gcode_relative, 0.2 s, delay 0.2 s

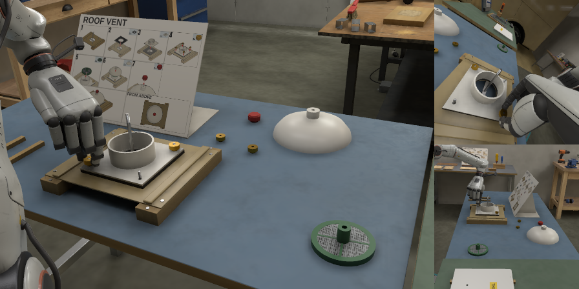R 505 291 71, 0 0 -100, -29 -96 0, 6, tips 18 47 177, 25 86 179, 9 63 99, -14 59 88, -31 58 79. Base. Camera -95 -347 526, 78 42 -47, 46 -89 -4

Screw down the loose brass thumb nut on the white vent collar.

G91 G1 X0.0 Y0.0 Z0.0 A0.0 B0.0 C0.0 S12.2
M100 (thumb) -0.3 -5.1 0.1
M100 (index) -0.9 5.1 0.0
